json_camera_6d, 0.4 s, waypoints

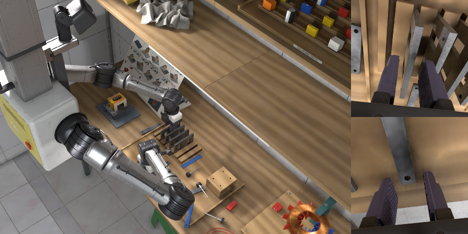R -118 249 1803, -3 67 74, 64 59 -50, 36. L -22 37 1913, -4 67 74, 63 59 -50, 28. Base. Camera 1544, 3 -67 -74
{"right": {"position": [-0.118, 0.249, 1.803], "rotation": [0.770, -0.456, 0.446, 0.637, 0.586, -0.500], "gripper": 0.036}, "left": {"position": [-0.022, 0.037, 1.913], "rotation": [0.773, -0.453, 0.444, 0.633, 0.592, -0.499], "gripper": 0.028}, "base": [0.000, 0.000, 0.000]}

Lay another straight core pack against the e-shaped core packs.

{"right": {"position": [-0.119, 0.255, 1.811], "rotation": [0.775, -0.451, 0.442, 0.631, 0.591, -0.502], "gripper": 0.036}, "left": {"position": [-0.023, 0.045, 1.922], "rotation": [0.774, -0.455, 0.441, 0.632, 0.591, -0.501], "gripper": 0.028}, "base": [0.000, 0.000, 0.000]}
